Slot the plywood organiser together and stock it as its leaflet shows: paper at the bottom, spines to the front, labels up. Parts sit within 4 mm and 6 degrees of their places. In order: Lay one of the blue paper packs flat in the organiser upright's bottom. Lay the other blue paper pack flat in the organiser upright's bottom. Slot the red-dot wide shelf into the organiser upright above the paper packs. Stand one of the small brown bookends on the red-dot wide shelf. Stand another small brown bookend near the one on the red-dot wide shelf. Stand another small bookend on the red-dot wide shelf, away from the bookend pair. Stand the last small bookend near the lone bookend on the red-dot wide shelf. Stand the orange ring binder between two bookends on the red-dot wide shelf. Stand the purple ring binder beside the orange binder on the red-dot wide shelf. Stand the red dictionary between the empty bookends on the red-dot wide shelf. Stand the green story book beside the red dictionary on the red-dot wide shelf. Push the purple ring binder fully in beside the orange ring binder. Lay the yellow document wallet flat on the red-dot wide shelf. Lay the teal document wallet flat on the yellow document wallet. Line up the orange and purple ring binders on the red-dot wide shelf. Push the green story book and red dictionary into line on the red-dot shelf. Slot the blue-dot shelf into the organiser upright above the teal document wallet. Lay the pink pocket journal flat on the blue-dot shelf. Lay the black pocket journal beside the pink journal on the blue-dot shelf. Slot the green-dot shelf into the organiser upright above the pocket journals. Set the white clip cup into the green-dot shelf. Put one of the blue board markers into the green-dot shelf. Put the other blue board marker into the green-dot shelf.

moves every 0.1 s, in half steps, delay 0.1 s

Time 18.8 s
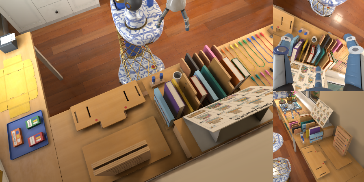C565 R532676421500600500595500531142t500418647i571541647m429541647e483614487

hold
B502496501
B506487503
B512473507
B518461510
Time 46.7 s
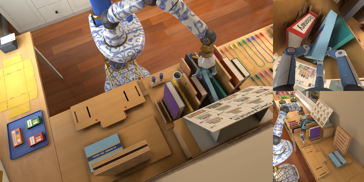C565 R579736374513594468592500539017t500474646i505510640m493510641e506646435

R502438496
R499442502
R497452501i492486492m511485490
R497472501
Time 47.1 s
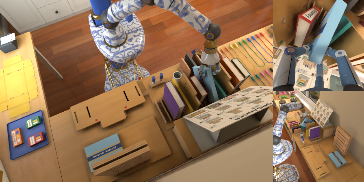C565 R580726373514594468592500540017t500474646i505510640m493510641e504644434

hold
hold
hold
Rt500525488i493485492m510484489
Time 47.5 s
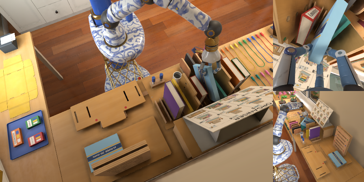C565 R580722373514594468592500540017t500474646i505510640m494510641e503643434

hold
hold
hold
R496470514
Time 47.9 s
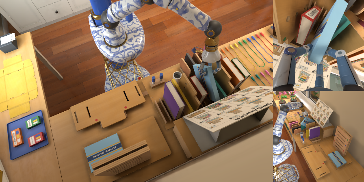C565 R580722373514594468592500540016t500474646i505510640m494510641e503643434

R491444527
R488422534
R488416530
R487408521i494484492m509484490
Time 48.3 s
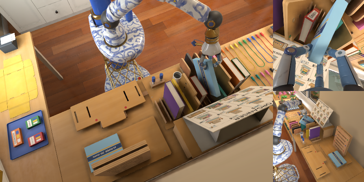C565 R578710378514594468592500539016t500474646i505510640m494510641e500639437

R486406514
R482404506
R479406498498502499500
R474408489498506499500
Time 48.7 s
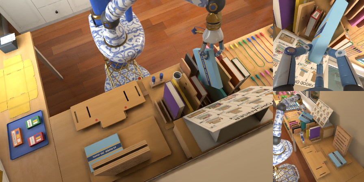C565 R575692380514594468592500539016t500474646i505510640m494510641e495634439

R468412484500510500500
R457420478499518502500i495484493m509483490
R447428471499524502500
R439440466500528500500
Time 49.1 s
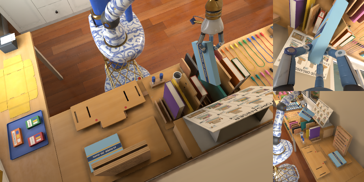C565 R568674376511594467595500530016t500473646i505509640m494510641e492632438

R432452461500530500500
R426468458499532502500
R424480459499532502500e480486502
R422492459499532502500i496484494m508483491e477484503
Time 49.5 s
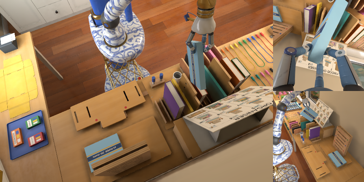C565 R553666368503594465600500508016t500473646i505509640m494509641e488630436

R421498460497530501500e473484502
R420506458499530502500e472488499
R422512459500530500500e477490497
R422520459499530502500
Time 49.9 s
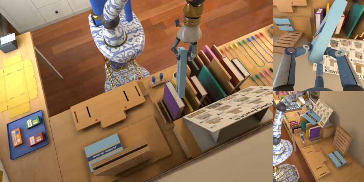C565 R536667359495594466599500486016t500473647i506509641m494509641e483627436

R422522459499528502500
R424524459499528502500
R426528458499528502500t500526487i496484494m506483491
R428532459499526502500
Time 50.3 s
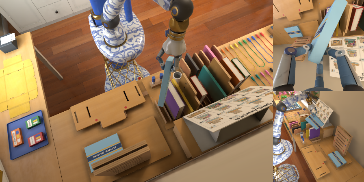C565 R520673350488594468594500466016t500473647i506509641m494509641e479625435

R429534457500526500500
R429534457500526500500
R431536458499526502500
R433540457499524502500
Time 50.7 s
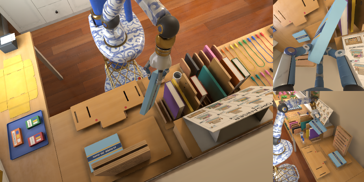C565 R504681341482594471586501449016t500473647i506509641m494509641e477625431

R436542456497524501500i497484494m506482491
R436542456497524501500
R438542457499526502500
R439546453500526500500
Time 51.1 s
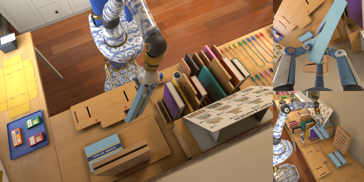C565 R490691331476594474575501434016t500473647i506509641m494509641e477628425

R442548452500524500500
R445548451500524500500t500527487i498484495m505482491
R447550452499526502500
R450552449499526502500
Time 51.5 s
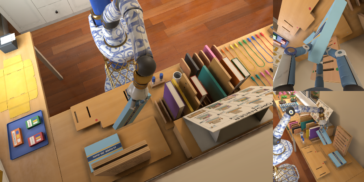C565 R478702321472594480562501421016t500473647i506509641m494509641e478634415

R453552448497526501500
R458554445498526499500
R463554448500524500500
R471546455499520502500
